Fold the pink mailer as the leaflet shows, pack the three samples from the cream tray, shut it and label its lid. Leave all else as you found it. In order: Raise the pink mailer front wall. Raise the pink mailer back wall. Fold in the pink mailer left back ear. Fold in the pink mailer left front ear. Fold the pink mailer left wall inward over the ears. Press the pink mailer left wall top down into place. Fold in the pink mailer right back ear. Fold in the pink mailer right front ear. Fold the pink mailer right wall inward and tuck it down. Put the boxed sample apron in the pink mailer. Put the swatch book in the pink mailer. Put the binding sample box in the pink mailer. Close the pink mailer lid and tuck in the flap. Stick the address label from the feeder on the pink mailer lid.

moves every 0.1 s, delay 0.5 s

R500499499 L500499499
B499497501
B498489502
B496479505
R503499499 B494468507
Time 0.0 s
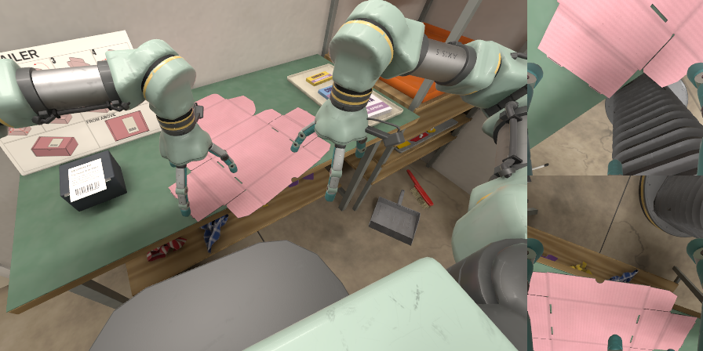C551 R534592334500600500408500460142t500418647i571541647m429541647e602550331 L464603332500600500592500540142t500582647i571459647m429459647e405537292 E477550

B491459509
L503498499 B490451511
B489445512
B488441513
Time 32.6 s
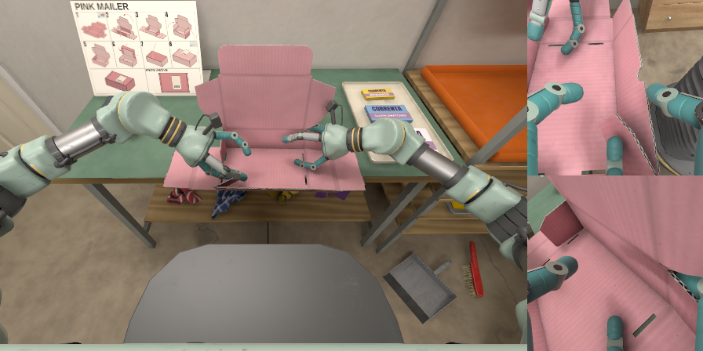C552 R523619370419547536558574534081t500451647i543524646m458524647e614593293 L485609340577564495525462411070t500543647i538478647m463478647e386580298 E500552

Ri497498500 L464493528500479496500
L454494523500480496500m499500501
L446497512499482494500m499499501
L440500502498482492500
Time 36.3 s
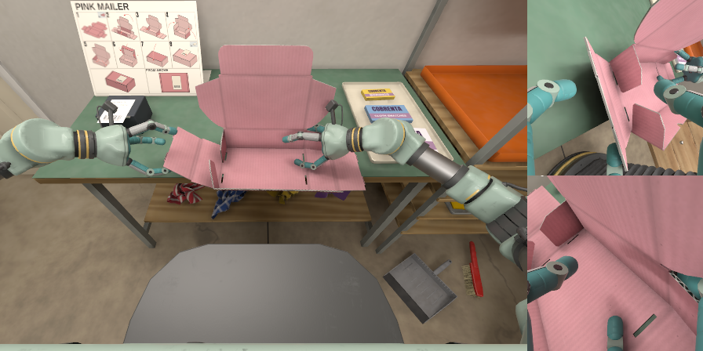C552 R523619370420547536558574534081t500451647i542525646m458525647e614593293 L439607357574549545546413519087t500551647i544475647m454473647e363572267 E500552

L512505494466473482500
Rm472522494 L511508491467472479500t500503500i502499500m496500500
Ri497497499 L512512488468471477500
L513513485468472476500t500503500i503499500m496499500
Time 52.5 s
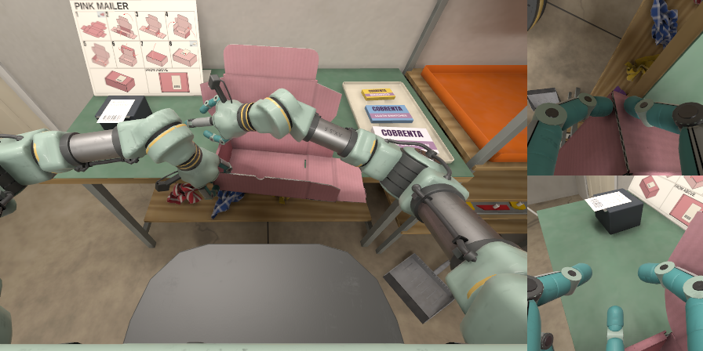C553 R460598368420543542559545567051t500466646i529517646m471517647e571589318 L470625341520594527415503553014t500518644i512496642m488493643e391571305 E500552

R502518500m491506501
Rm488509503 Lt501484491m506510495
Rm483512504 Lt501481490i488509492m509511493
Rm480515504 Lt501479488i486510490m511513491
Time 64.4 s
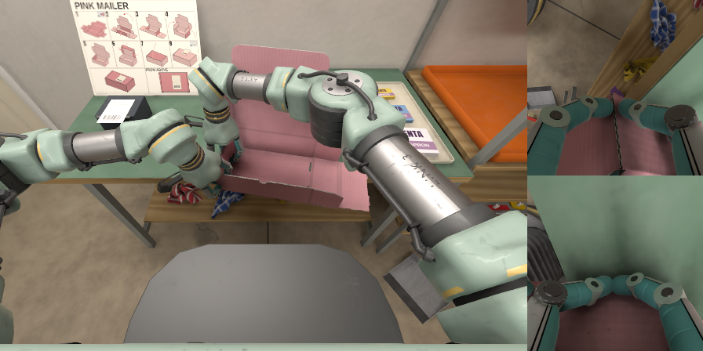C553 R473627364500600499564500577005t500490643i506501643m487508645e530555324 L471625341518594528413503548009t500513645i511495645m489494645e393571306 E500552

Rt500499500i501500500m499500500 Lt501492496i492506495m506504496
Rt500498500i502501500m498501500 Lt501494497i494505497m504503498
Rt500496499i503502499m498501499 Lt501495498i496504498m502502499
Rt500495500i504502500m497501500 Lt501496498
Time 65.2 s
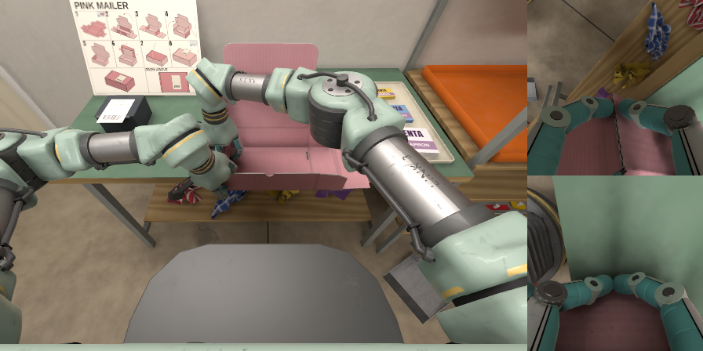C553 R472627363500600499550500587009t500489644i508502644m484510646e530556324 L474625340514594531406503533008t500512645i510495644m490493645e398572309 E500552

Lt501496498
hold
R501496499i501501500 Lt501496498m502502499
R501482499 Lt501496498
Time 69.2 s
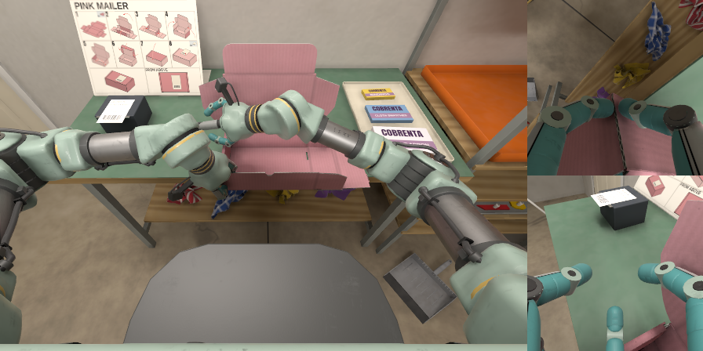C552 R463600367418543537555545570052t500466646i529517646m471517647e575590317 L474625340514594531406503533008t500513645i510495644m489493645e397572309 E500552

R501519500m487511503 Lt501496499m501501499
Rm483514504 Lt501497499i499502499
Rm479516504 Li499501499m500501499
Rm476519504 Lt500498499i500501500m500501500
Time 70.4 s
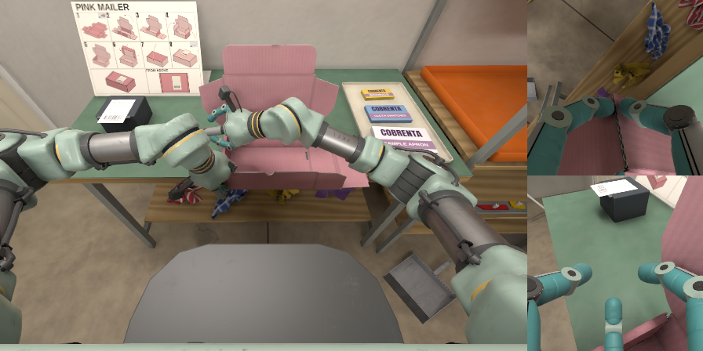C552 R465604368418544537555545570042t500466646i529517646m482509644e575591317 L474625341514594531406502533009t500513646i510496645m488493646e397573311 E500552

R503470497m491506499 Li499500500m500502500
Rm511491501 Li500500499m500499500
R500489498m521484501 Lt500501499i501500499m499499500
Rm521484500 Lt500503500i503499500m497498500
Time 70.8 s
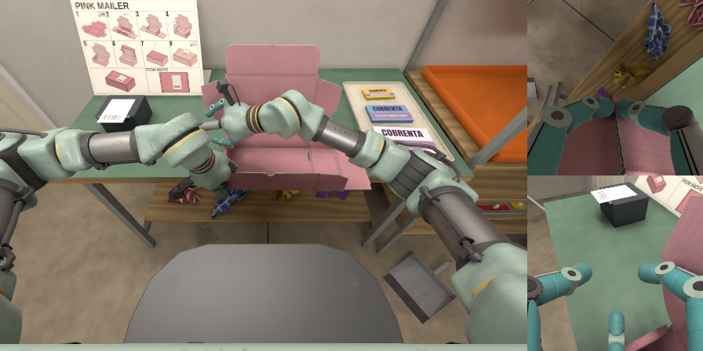C552 R464599367418544536555545570061t500466646i529517646m460526648e575589317 L474625340514594531406503533009t500512645i510495645m488491646e398572309 E500552

Lt500504500i504498500m496498500
Rm507495499 Lt500508501i508495501m492497500
Lt500509500i508494501m493497500
Lt500507500i507495501
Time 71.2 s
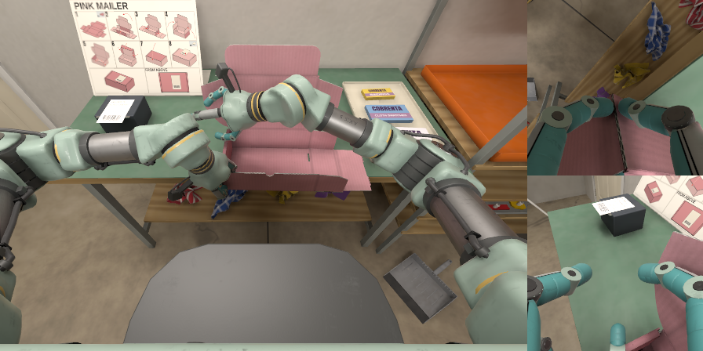C552 R465591367417543537555545570067t500466646i529517646m453531647e576584319 L474625340514594531406503533010t500513646i510495645m488491647e397572309 E500552

Rm501499500 Lt500504500m497499500
Lt500502501i502498501
hold
hold
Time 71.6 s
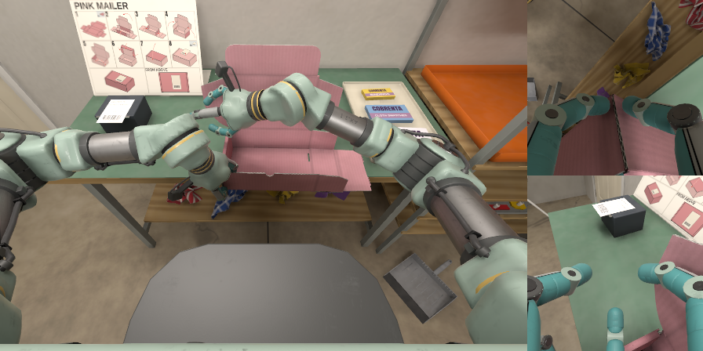C553 R465591367417543537555545570052t500466646i529517646m470518646e576584319 L474625340514594531406503533022t500519646i516492645m483489647e397572309 E500552

hold
hold
L501499498
hold
hold
L501498498
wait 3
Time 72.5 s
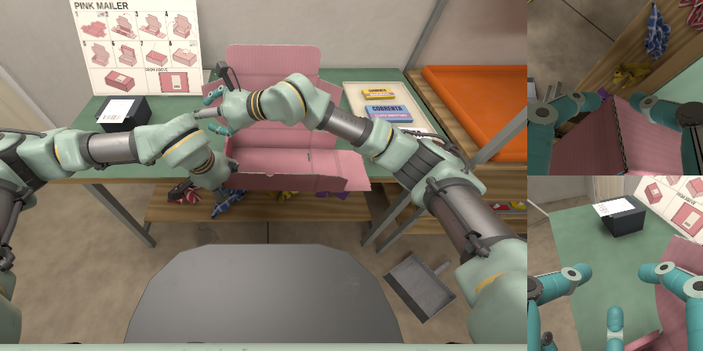C553 R465591367417543537555545570051t500466646i529517646m471517646e576584319 L474625340514594531406503533034t500525647i521488647m479487647e397572309 E500552

R523502495494502500500t500499500i501501500m499501500 L500482499t500502500i502499500m498500500
R546506491488504500500t500498500i502501500m497501500e536503487 L500465499t500504500i503498500m497499500
R566509488483506499500e551501481 L501451499
R572509486481506499500t500497500i503501500m497501500 L502447499t500503500i503498500m497498500
R573509486480505499500 L503447500499503501500t500502500i503499500m497498500
R572509487480505499500t500497500i503501500m498502500 L504450503499507502500t500503500i503498500m497498500
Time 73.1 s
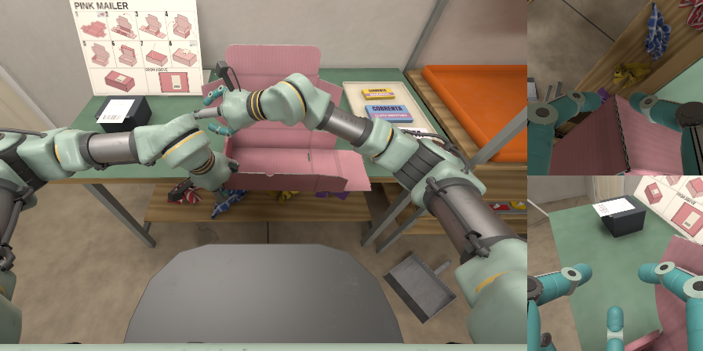C553 R465591367417543537555545570051t500466646i529517646m471517646e576584319 L474625340514594531406503533034t500525647i521488647m479487647e397572309 E500552

R571510487480505499500 L511465510497519505500i503499500m497498500
R571509487480505499500t500498500i502501500m498502500 L518481516495531508500t500503500i503498500m497498500
R571510487480505499500i501501500 L524494521494540510500t500503500
R571510489481505499500t500498500i502501500m498501500 L526499522494543511500t500503500i503498500m497499500
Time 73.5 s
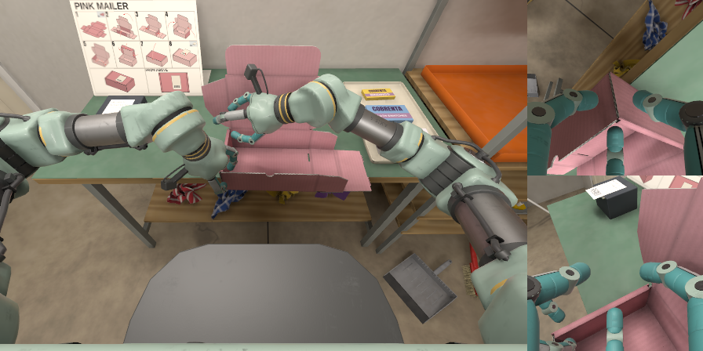C553 R482594364420549534559555559056t500464646i531518646m468518646e590584314 L474612340514594531406503533040t500529647i524486647m476486647e397564311 E500552

R569512491481506499500 L526500523494545511500t500503500m498499500
R568513493482506499500t500498500i502502500m498501500 L526501523494545511500t500503500i503498500m497498500
R565515496482505499500 L526502523494545511500t500503500
R563518500483505499500t500498500i502501500m498501500 L525505522494545511500t500503500i503498500m497498500
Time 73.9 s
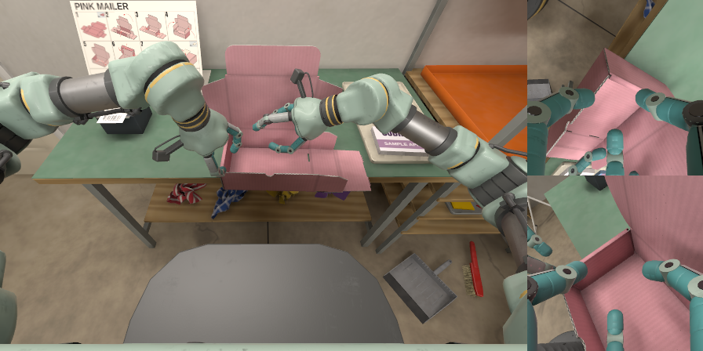C552 R506598360422557527562566542061t500461646i534519646m466520646e607582305 L477600342514595526413499549048t500532647i527484647m472484647e401554314 E500552

R560521503483504499500 L523517520495541510500t500503500i503498500m497498500
R555521507485504499500 L520531517496536509500t500503500
R538517516489503499500 L513541511497524506500t500503500i503499500m497499500
R519512525 L506545505t500503500i503499500m497499500
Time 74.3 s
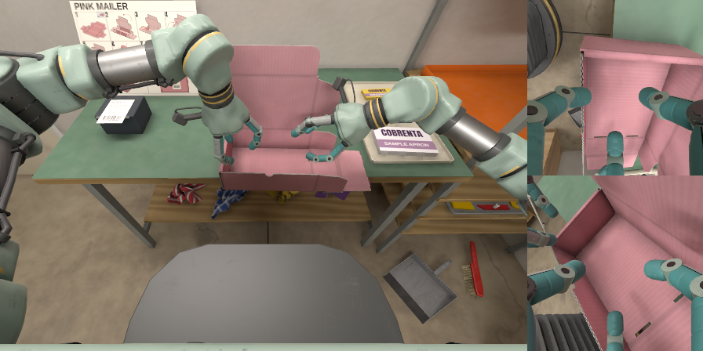C553 R529602357424562519565573522065t500459646i535520646m465521646e620578294 L485600350511599512448496585054t500535647i530482647m470483647e412548320 E500552

R501509529 L500545501t500503500i503498500m497498500
R491507528 L498544499
R484505523 L499536499m499499500
R479504517 L500528498
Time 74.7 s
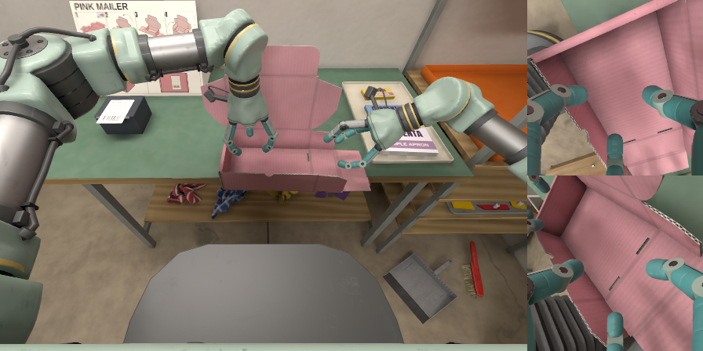C552 R549609358425566510566575504069t500458646i537521646m463521646e625576289 L493605357502600501493499600062t500539647i534480647m467480647e428544325 E500552

R474502509 L500520499
R472501502500501500500 L499515498
R476499490498507502500 L499509499
R483498481494514503500 Li500501500
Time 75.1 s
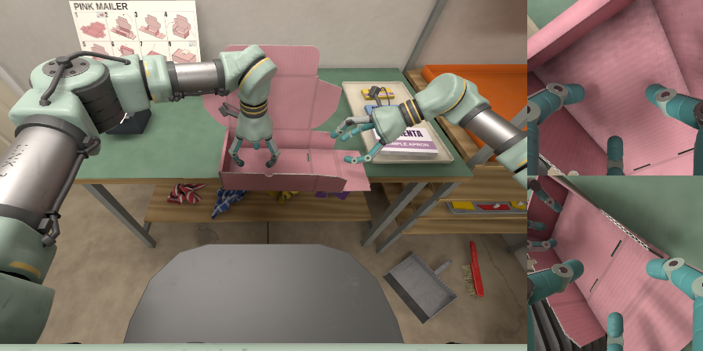C553 R553613366426567507567575499069t500457646i537521646m463521646e620576295 L494620358499600499504501600068t500542647i536479647m464479647e433552326 E500552

R486497475491520505500
R484496474490523507500i499500500 Lm499501501
R478496476490525508500
R473496479491525509500 Lt500501500m498501501
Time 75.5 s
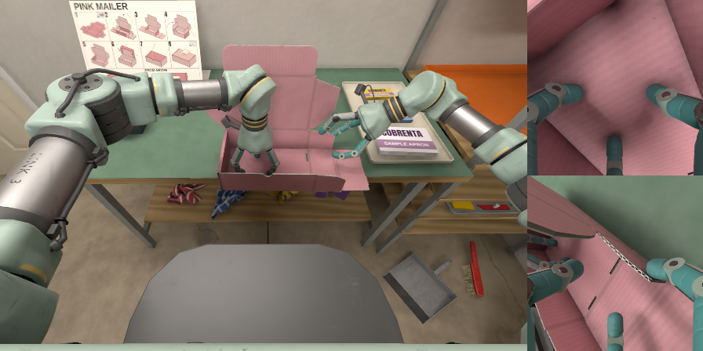C552 R546615371426567508567574499069t500457646i537521646m463521646e614578300 L495628358500600500504500600069t500542647i537478647m464478646e433557326 E500552

R468496483495522508500i497501500
R465497488498520507500 Li499501501
R463497495501518507500i496501500
R462498501502517506500
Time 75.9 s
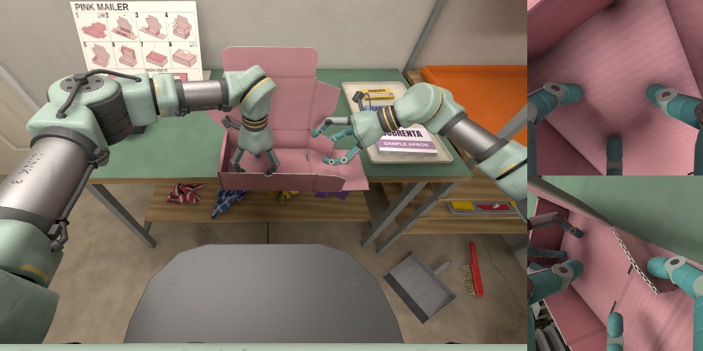C552 R541614365425564517562576481070t500457646i539521646m463521646e619581294 L495628359500600500504500600070t500542647i537478646m464478646e433558326 E500552

R464498509503516506500
R467498515503516505500 Li499502501m497501502
R473498520503515505500
R479498521503514504500i498498500
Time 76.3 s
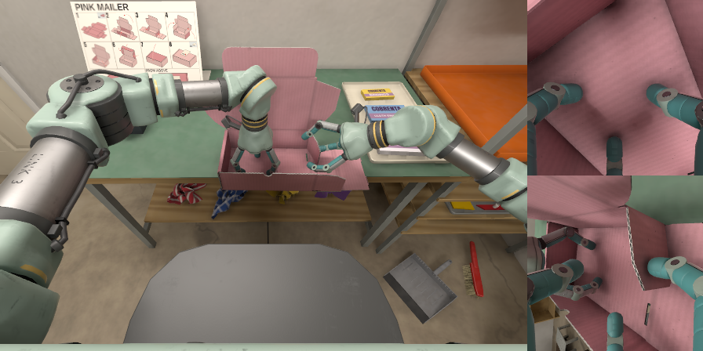C552 R532614360427560532548579462070t500457646i539522647m463521646e622586289 L495628359500600500504500600070t500543647i537478646m464478646e433558326 E500552

R487499516502510503500i499498500
hold
Ri500498500 Lm496501502
hold
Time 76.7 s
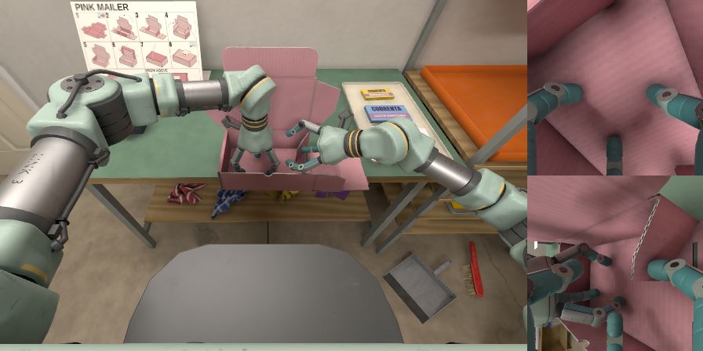C552 R520613362430554547535583456069t500457646i537523647m463521646e615593292 L495628359500600500504500600070t500543647i537478646m464478646e434558326 E500552

R499499500i501498500
Rm499500501
Ri502498500
Rm499500501 Lm495501501
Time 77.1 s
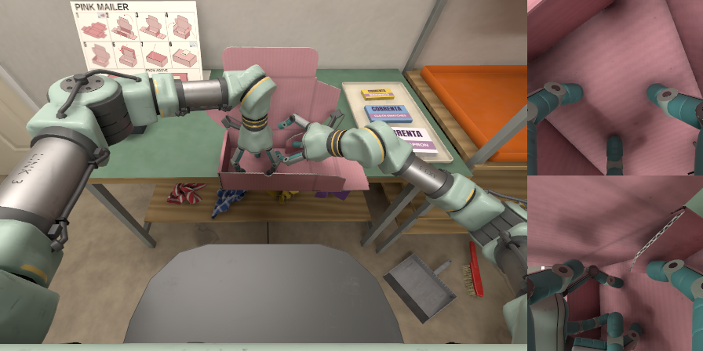C552 R515613368435550557526585454068t500457646i535522647m464521646e609598294 L495628359500600499504501600069t500543647i537478646m464479646e434558326 E500552

R499499501m499500500
Ri502499500 Li498501501
Lm495500501
hold
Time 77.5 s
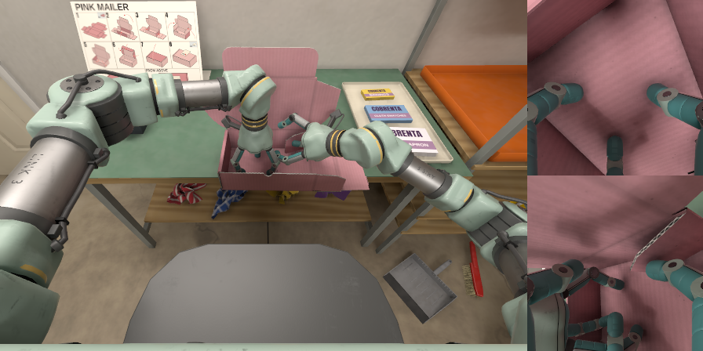C552 R515613368435550557525585454068t500457646i536522647m463522646e609598294 L495628359500600499504501600069t500543647i537479646m464479647e434558326 E500552

Ri502500500 L499509499501500500500m494500501
R499500500
hold
R505500494499494498500
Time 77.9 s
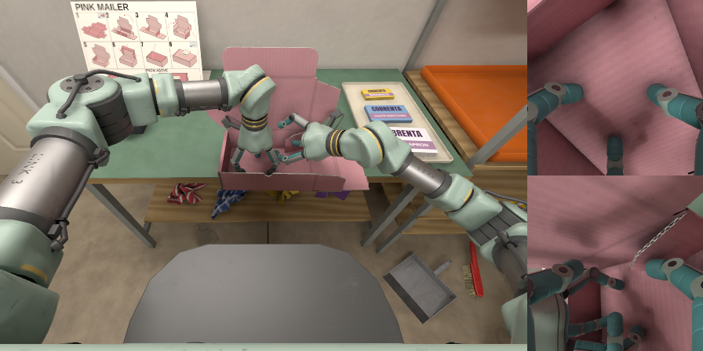C552 R515613368435550557525585454069t500457646i536521647m463522647e608598294 L495628359500600499504501600069t500543647i537479646m464479647e434558326 E500552

R518500482497485496500i501501500 Lt500499500
R533498476497480495500
R546496478497480496500 Li499502502
R552493482503482494500
R554491483513481489500i499500500
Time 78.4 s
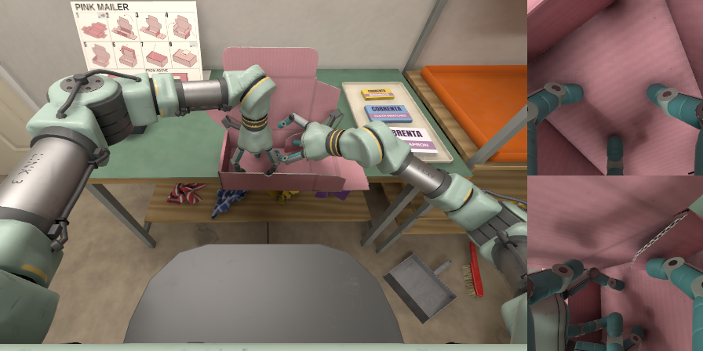C552 R515613369435550557525585454069t500457646i537520647m463522647e608598294 L495628359500600499504501600070t500543647i537478646m463479646e434558326 E500552

R550489481525479483500
R544489478535476479500 Li499502501m494500502
R538490476542474476500
R535491475545473475500m501500500
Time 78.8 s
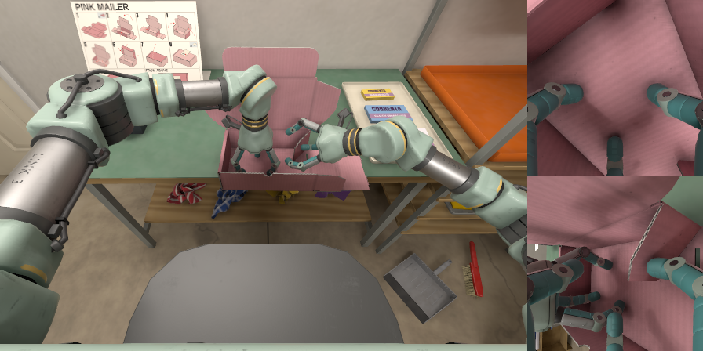C552 R523613362429555543538582457070t500457646i538521647m462522647e618590291 L495628359500600500504500600069t500543647i537478646m463479646e434558326 E500552

R532493471543474476500
R527495464539477479500 Lm493499501
R516500458529483484500
R502505454517490490500
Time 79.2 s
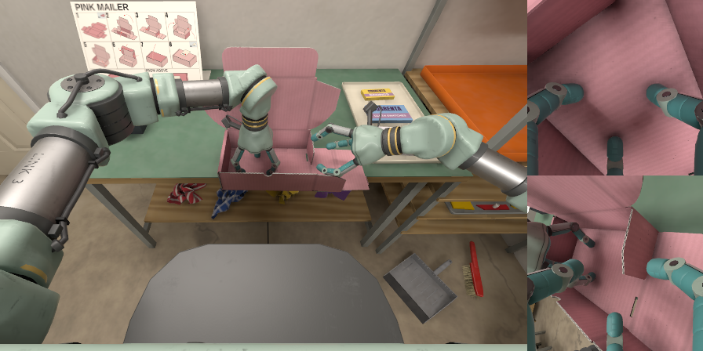C552 R540610356428557540557581487070t500457646i537521647m462521647e630580281 L495628359499600499504501600069t500543647i537479647m463479646e434557326 E500552

R486506462
R471505480 Lt500501500
R465502499501499500500 Lm492499501
R468500513 Li499501500
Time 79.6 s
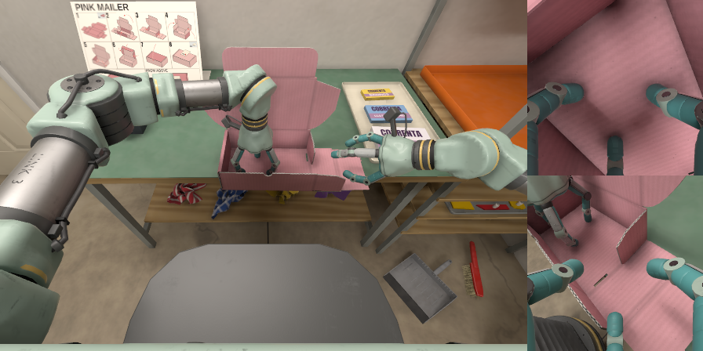C552 R552608347431555547572556541069t500457646i537521647m463521647e639573267 L495628359500600499504501600069t500542647i537479647m464479647e434558327 E500552

R476500523499496499500
R485499530498490498500 L499509499m493498501
R487499533498484497500 Li500501501
R484497533498481497500
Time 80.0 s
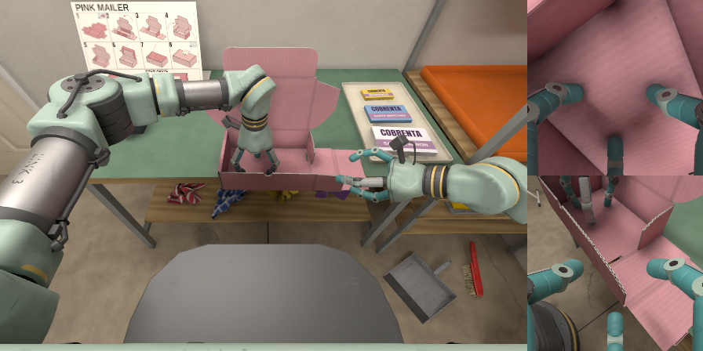C552 R550610335431553549572542555069t500457646i537521647m463521647e642570259 L495628359500600499504501600069t500542647i537479647m463479646e434558327 E500552

R477497528499480497500m500501500
R471497523499479497500 Lm492499502
R467497515499479496500 Li500502501
R464498507499479496500m502500499
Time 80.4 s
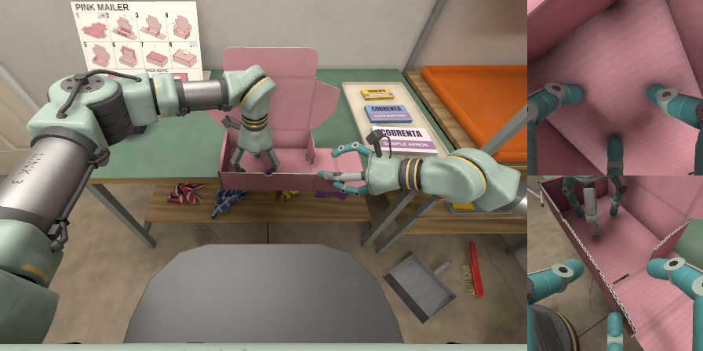C552 R541610341430554546570542557069t500457646i537521647m463521647e637577269 L495628359500600500504500600069t500543646i537478646m463479646e434558327 E500552

R464499498500480496500
R465499490500480496500m503500499
R470500484500481496500m503499500 Lm492498502
R475500480500482497500
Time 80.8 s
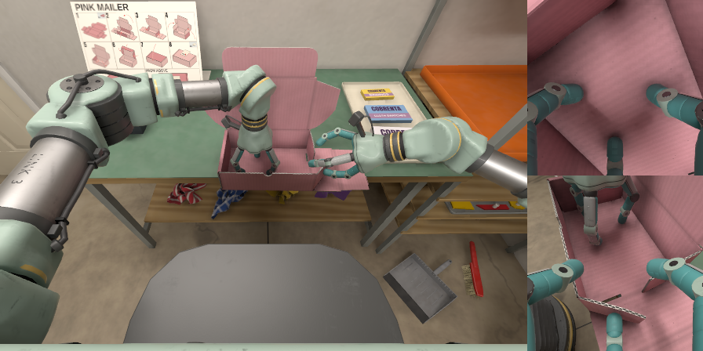C552 R535610350423558528557541571070t500457646i537521647m461522647e629578283 L495628359500600500504500600069t500542646i537478646m463479646e433558326 E500552

R482501482500486498500m502498500
R490500488500491499500
Rm501498500
Li500502502
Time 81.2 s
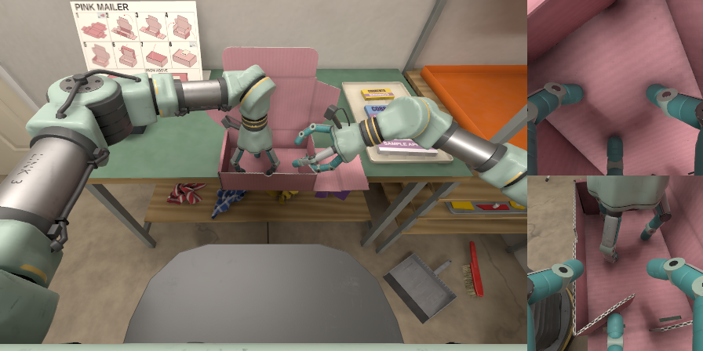C552 R524610350422561510541540582070t500457646i537521647m462523646e620579295 L495628359500600499504501600069t500542646i537478646m463479646e433558326 E500552

R499499499m501497500
Lt500501501m491498502
Rm500498501
Lt500499500i501502501
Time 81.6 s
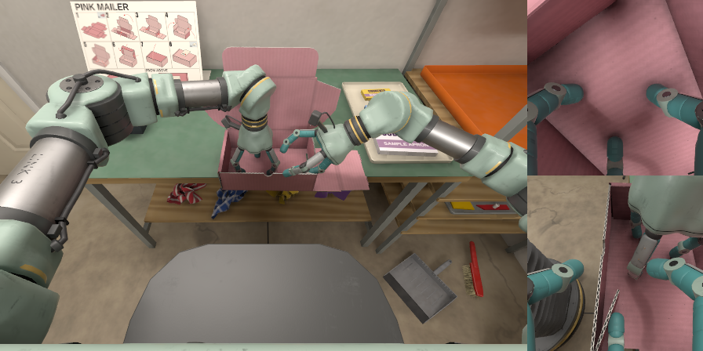C552 R517610344423564496527538588069t500457646i537521647m463523646e615578300 L495628359500600499504501600069t500542646i537478646m463479646e434558326 E500552

hold
R506499506500505501500m500498500
R517499517500514502500
R531497521500520504500
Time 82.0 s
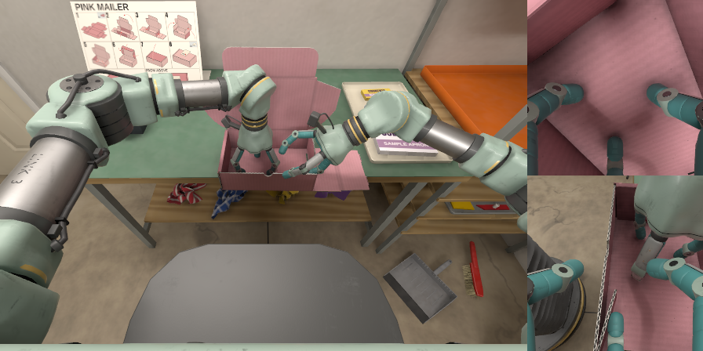C552 R517610343423564495526539588069t500457646i537521647m464522646e615578300 L495628359500600499504501600070t500543647i537479647m463479647e434558326 E500552

R542493517500520504500 Lt500501500
R551492506500518505500m499500500 Lm491498501
R557494495499517506500m499501500
R561499485497519509500 Li502502501
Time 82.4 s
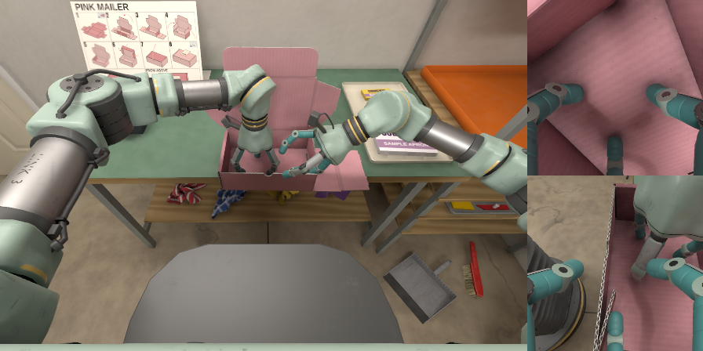C552 R517610344423564496527539588069t500457646i537521647m463521647e615578300 L495628359500600499504501600069t500542647i537478647m463479647e434558326 E500552

R563503479496522513500e540490431
R563506475495524516500
R563508473494525517500
R559512474495523516500
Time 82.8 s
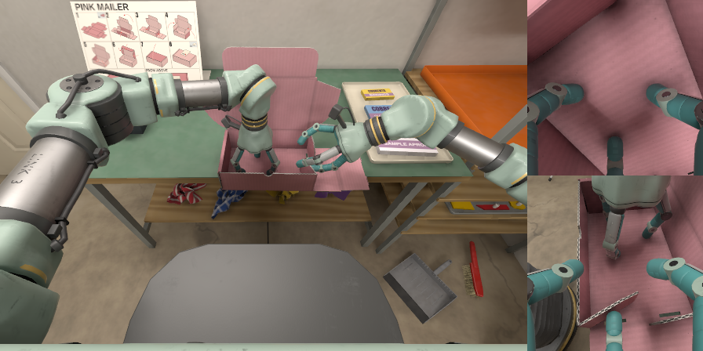C552 R529609350421560513543540581069t500457646i537521647m463520647e623578291 L495628359500600499504501600069t500543647i537479647m463479647e434558326 E500552

R553520478495521514500
R539529485496517511500
R523538493
R506537503
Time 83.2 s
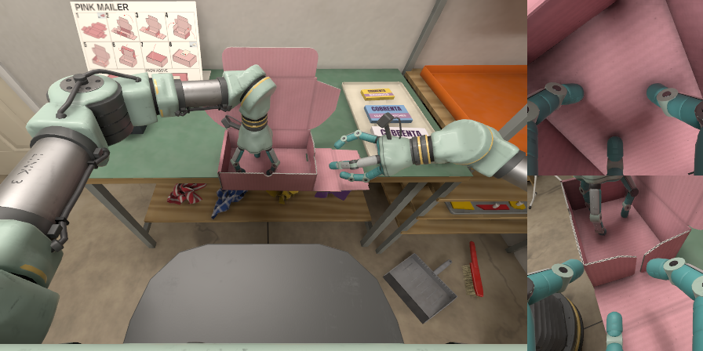C552 R550609345419550529555550567069t500457646i537521647m463521647e637575270 L495628359500600499504501600069t500543647i537479647m463479647e433558326 E500552

R494527514 Lm490497501
R488514522 Lt500499499
R485504526
R487499523 Li502502501
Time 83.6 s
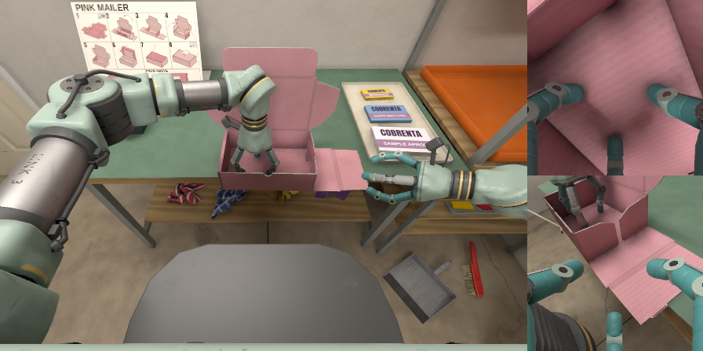C552 R568615338420539547560563550069t500457646i537521647m463521647e643569251 L495628359500600499504501600069t500543647i537479647m463479647e433558327 E500552

R491498514 Lt500500501
Lt500501501m494498502
Lm496499502
hold
